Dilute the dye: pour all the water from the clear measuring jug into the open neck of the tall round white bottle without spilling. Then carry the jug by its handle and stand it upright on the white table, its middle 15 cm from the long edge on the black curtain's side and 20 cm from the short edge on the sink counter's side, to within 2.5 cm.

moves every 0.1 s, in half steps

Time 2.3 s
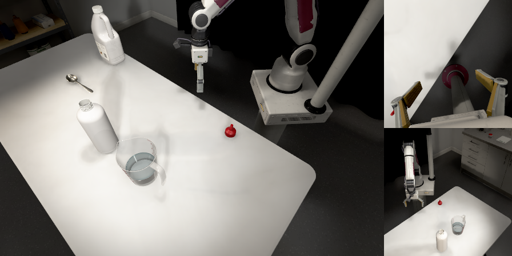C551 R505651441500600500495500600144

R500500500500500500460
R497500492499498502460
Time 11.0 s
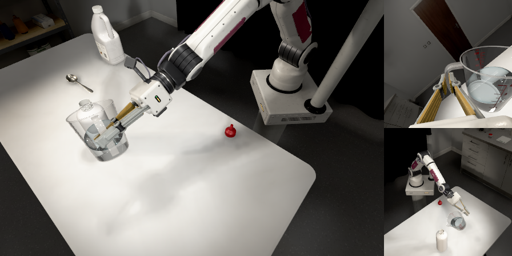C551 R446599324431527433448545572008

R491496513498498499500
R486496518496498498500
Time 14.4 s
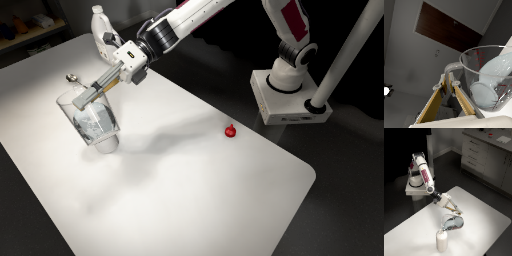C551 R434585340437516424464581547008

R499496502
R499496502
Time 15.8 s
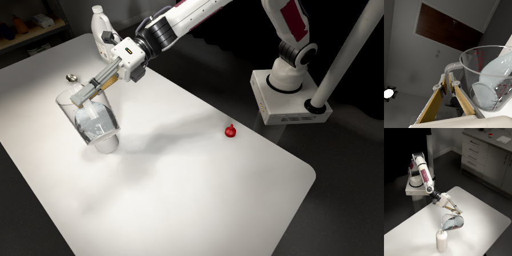C551 R434584341438515423466584543008

R498496504
R499496502500500500500
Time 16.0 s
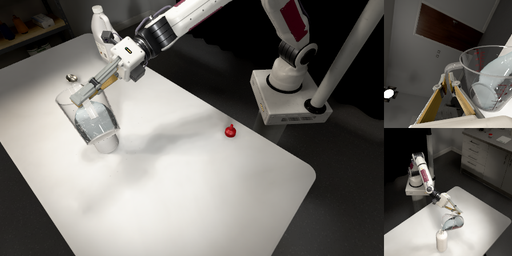C551 R433584341438515423467584543008

R499496502498500499500
R499496502
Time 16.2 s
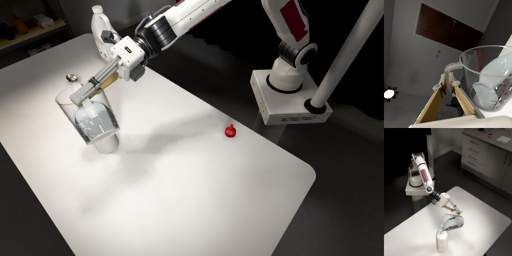C551 R433583341438515423467584543008

R499496502498500499500
R499496502498500499500
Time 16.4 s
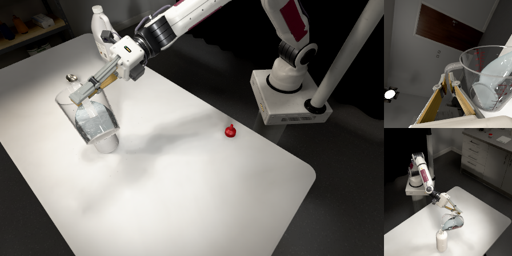C551 R433583341438515423467585542008

hold
R499496502498500499500
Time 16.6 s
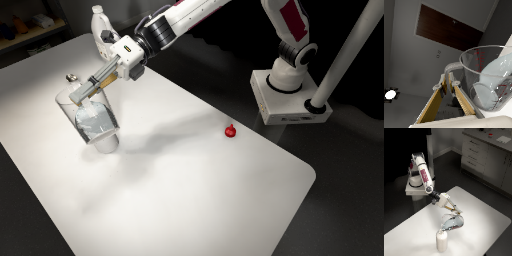C551 R433583341438514423468585542008

hold
hold
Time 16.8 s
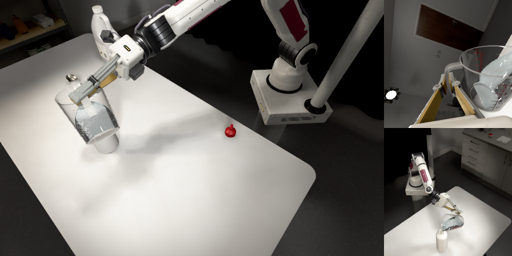C551 R433583341438514423468585541008

hold
hold
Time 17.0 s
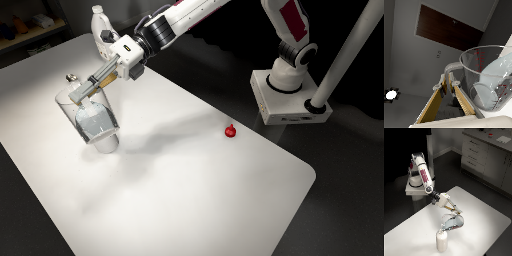C551 R433583341438514423468585541008

R500498500
R499496502498500499500
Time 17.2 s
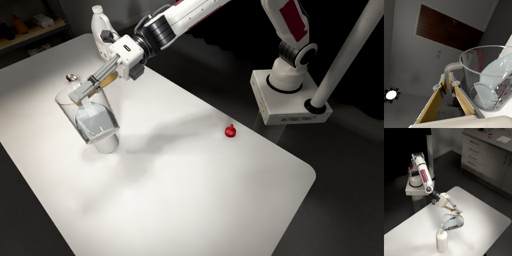C551 R433583341438514423468585541008

R498496504496500498500
R497494505496500498500
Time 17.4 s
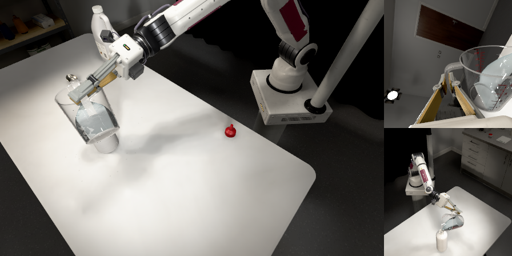C551 R433582342438513422469586540008

hold
R496494504498500499500
